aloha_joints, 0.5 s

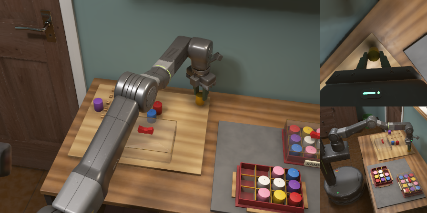R joints 15 78 14 -2 83 22, 804 -281 63, 8 -6 -100, -61 -79 0, 35. Torso joints 403. Base. Camera -354 -319 1066, 72 12 -68, 18 -98 1
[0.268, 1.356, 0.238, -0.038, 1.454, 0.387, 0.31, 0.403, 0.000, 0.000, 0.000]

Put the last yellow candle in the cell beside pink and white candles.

[0.335, 1.181, 0.469, -0.035, 1.394, 0.342, 0.22, 0.403, 0.000, 0.000, 0.000]
